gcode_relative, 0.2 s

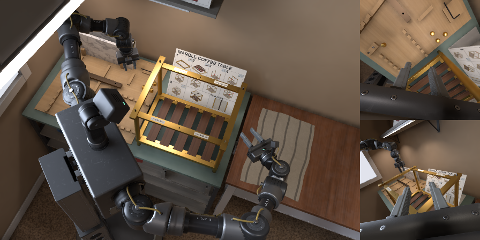R 626 -151 526, 1 99 -14, 100 -1 -1, 40. L 398 536 316, 6 -4 -100, 96 -26 7, 38. Base. Camera -25 -571 1849, 28 40 -87, 87 -49 5

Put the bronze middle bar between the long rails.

T2 G91 G1 X-11.5 Y33.4 Z-30.0 A2.5 B2.1 C7.3 S37.7
